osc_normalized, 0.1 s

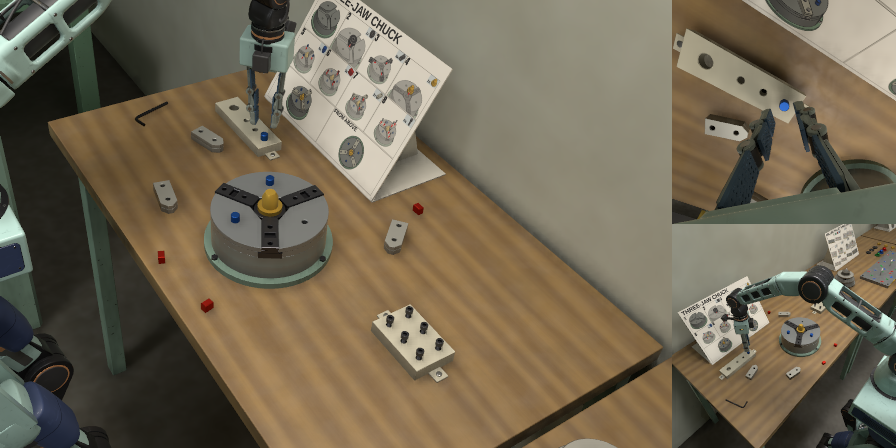R 653 158 83, -1 0 -100, 71 -71 0, 30. Base. Camera -74 -1066 1049, 46 60 -66, 83 -55 8

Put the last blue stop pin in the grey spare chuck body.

[-0.001, 0.003, -0.015, 0.000, 0.000, 0.000, 0.57, 0.000, 0.000, 0.000]
